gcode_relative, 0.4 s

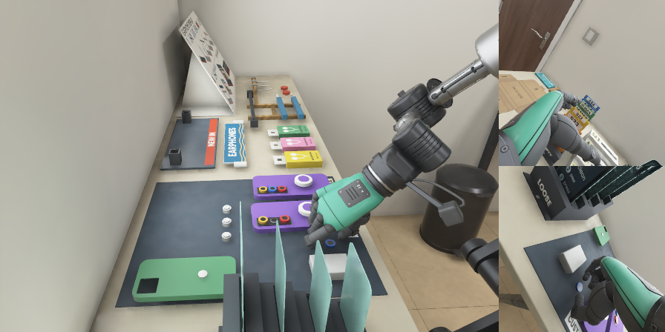R 438 -82 2, 11 -31 -94, 93 36 -1, 16, tips 17 25 106, 17 69 108, 7 43 75, -10 40 66, -21 39 60. L 397 436 240, 76 -60 -24, -63 -78 -3, 96, tips 15 12 123, 21 -106 124, 4 -106 125, -13 -107 122, -28 -104 102. Base. Camera 592 375 431, -3 -86 -51, -100 5 -1

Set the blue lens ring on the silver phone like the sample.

T1 G91 G1 X0.1 Y-0.2 Z-5.1
T1 M100 (thumb) 0.0 1.5 0.0
T1 M100 (index) -0.1 -1.6 -0.1
